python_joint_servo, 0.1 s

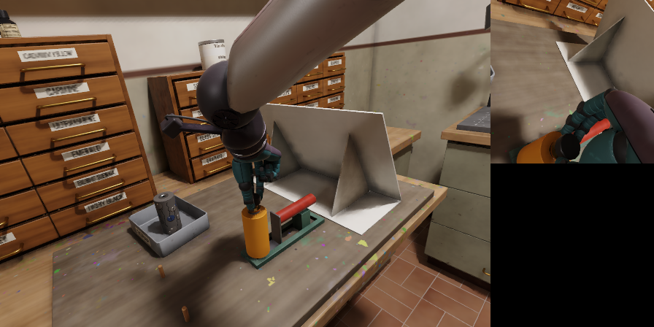R joints -43 13 -25 109 -38 51 92, 495 56 1025, 0 1 -100, 63 -77 0, 22, tips 15 25 124, 24 63 125, 6 62 125, -10 42 56, -22 42 51. Torso joints 657. Base. Camera 164 295 1266, 76 -53 -38, -61 -79 -11
arm.servo_j([-0.747, 0.235, -0.439, 1.901, -0.656, 0.892, 1.602])
arm.gripper.move(0.022)
arm.move_thumb(0.015, 0.025, 0.124)
arm.move_index(0.024, 0.063, 0.125)
arm.move_middle(0.006, 0.062, 0.125)
arm.move_ring(-0.010, 0.042, 0.056)
arm.move_little(-0.022, 0.042, 0.051)
torso.move(0.657)
base.move(0.000, 0.000, 0.000)

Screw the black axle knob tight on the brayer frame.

arm.servo_j([-0.784, 0.457, -0.522, 1.634, -0.412, 1.322, 1.998])
arm.gripper.move(0.007)
arm.move_thumb(0.017, 0.040, 0.120)
arm.move_index(0.022, 0.056, 0.122)
arm.move_middle(0.006, 0.054, 0.121)
arm.move_ring(-0.010, 0.043, 0.056)
arm.move_little(-0.021, 0.041, 0.051)
